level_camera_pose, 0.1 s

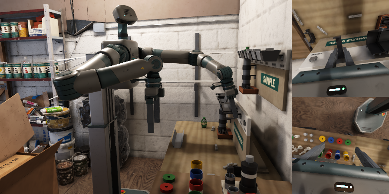R 26 299 956, 0 100 0, 22 0 98, 128. L 518 374 1330, 25 97 -6, 23 0 97, 26. Base. Camera 640, -1 18 98, 100 3 0
R507575489500600500522500598128 L630594583525597494523500597026 B500500500

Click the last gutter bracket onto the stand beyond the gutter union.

L630594582525597495523499597034
